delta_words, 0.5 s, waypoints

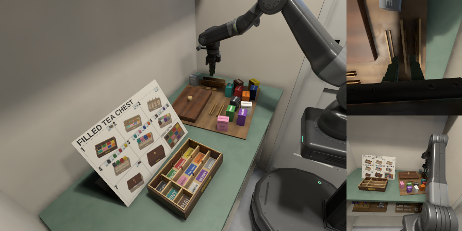R 176 563 1044, 0 100 0, 46 0 89, 21. Base. Camera 667, -7 64 77, 99 11 0

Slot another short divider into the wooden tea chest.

R right 1 down 60 near 2 B500500500
